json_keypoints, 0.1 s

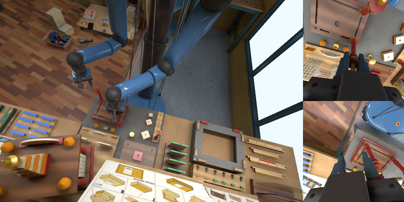R 340 -330 1000, 0 -1 -100, -58 81 -1, 43. L 455 -103 974, 0 0 -100, -11 99 0, 23. Base. Camera 764 64 1822, -47 1 -89, -22 97 13
{"right": {"points": [339.7, -328.6, 1119.6, 358.1, -355.2, 999.8, 321.5, -304.1, 999.3]}, "left": {"points": [455.0, -103.0, 1093.6, 452.7, -81.7, 973.6, 457.3, -124.3, 973.6]}, "base": [0.0, 0.0, 0.000]}

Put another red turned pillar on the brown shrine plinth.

{"right": {"points": [340.7, -328.5, 1119.3, 359.0, -355.1, 999.5, 322.4, -304.0, 999.1]}, "left": {"points": [455.7, -102.2, 1090.3, 458.1, -92.5, 970.3, 453.1, -111.9, 970.3]}, "base": [-0.1, 0.1, 0.000]}
